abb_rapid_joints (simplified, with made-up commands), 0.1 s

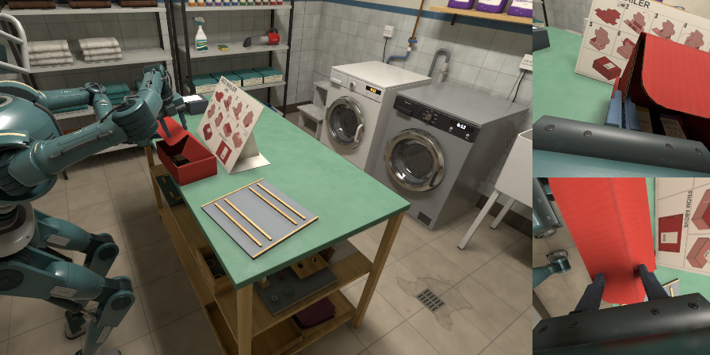R joints 111 20 -95 88 99 -88 -23, 505 -49 194, 21 1 -98, 98 0 21, 56. L joints 80 34 -104 127 -4 -95 104, 507 101 110, 97 4 -23, 5 -100 3, 2. Torso joints 336. Base. Camera 197 -1059 697, 48 67 -57, 83 -56 4
T_ROB_R: MoveAbsJ [111.0,20.4,-95.3,87.9,98.6,-87.9,-22.9], v10, fine, tool0;
T_ROB_R: g_MoveTo 55.6;
T_ROB_L: MoveAbsJ [80.0,34.2,-104.2,126.6,-4.5,-94.7,103.8], v10, fine, tool0;
T_ROB_L: g_MoveTo 2.2;
Set_torso [335.5];
Set_base [0.0,0.0,0.0];

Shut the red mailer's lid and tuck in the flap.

T_ROB_R: MoveAbsJ [108.9,18.7,-97.5,83.3,97.0,-85.2,-25.8], v200, fine, tool0;
T_ROB_R: g_MoveTo 55.4;
T_ROB_L: MoveAbsJ [80.1,34.4,-103.9,126.8,-3.8,-94.4,103.9], v20, fine, tool0;
T_ROB_L: g_MoveTo 0.0;
Set_torso [334.5];
Set_base [-0.1,0.1,0.0];
